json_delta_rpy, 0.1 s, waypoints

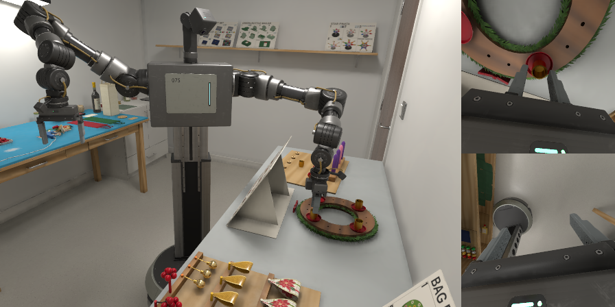R 345 -452 314, 0 0 -100, 0 -100 0, 110. L 495 447 76, 1 0 -100, 95 -30 1, 37. Base. Camera 1397 -43 645, -92 16 -35, 16 99 3

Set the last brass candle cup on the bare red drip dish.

{"right": {"position": {"x": 0.2, "y": 0.4, "z": 0.2}, "rotation": {"roll": 0.0, "pitch": -0.1, "yaw": 0.0}}, "left": {"position": {"x": -87.7, "y": 27.6, "z": 18.5}, "rotation": {"roll": -0.2, "pitch": 0.4, "yaw": 16.1}, "grip": 0.40}, "base": {"forward": 0.3, "left": 0.1, "turn_left": 0.0}}
